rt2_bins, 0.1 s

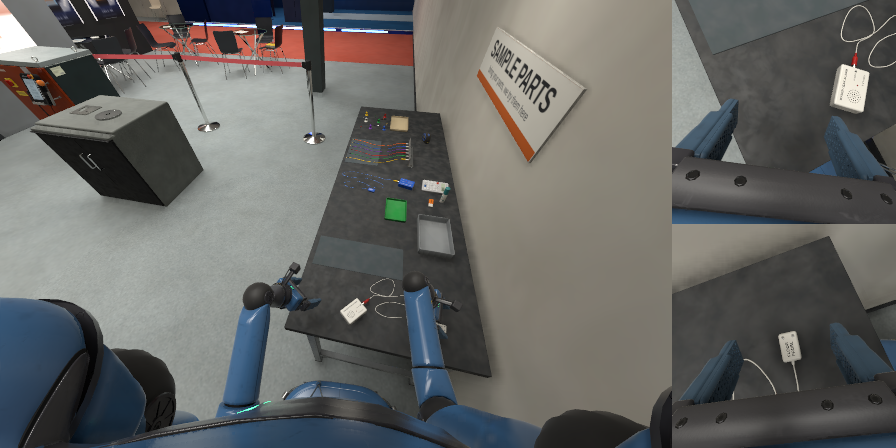R 398 -332 866, -17 -61 -77, -96 27 0, 94. L 420 143 935, 47 -39 -79, -65 -76 0, 93. Base. Camera 107 8 1667, 65 7 -76, 11 -99 0

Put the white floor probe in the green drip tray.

0 128 128 128 128 128 128 1 128 128 128 128 128 128 2 128 128 128
